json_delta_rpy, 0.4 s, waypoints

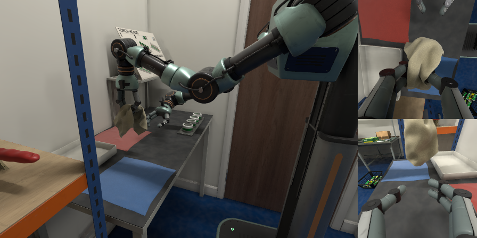R 596 -50 863, 9 94 -34, 100 -10 0, 43, tips 0 -31 145, 12 29 146, -12 29 147. L 633 110 978, 5 -11 -99, -100 2 -5, 1, tips 0 10 147, 12 -8 148, -12 -7 147. Base. Camera 237 770 1216, 26 -90 -34, -96 -28 3

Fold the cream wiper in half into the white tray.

{"right": {"position": {"x": -0.8, "y": 1.8, "z": 2.2}, "rotation": {"roll": 1.3, "pitch": -0.2, "yaw": 0.0}, "grip": 0.35, "thumb": {"thumb_x": 0.0, "thumb_y": -0.2, "thumb_z": 0.0}, "index": {"index_x": 0.0, "index_y": 0.7, "index_z": -0.1}, "middle": {"middle_x": 0.0, "middle_y": 0.7, "middle_z": -0.1}}, "left": {"position": {"x": 1.5, "y": -4.1, "z": 2.1}, "rotation": {"roll": -1.4, "pitch": 2.0, "yaw": 9.2}, "grip": 0.00, "thumb": {"thumb_x": 0.0, "thumb_y": -33.7, "thumb_z": -21.3}, "index": {"index_x": 0.0, "index_y": 27.4, "index_z": -15.1}, "middle": {"middle_x": 0.0, "middle_y": 24.5, "middle_z": -14.5}}, "base": {"forward": 0.2, "left": 0.0, "turn_left": 0.0}}
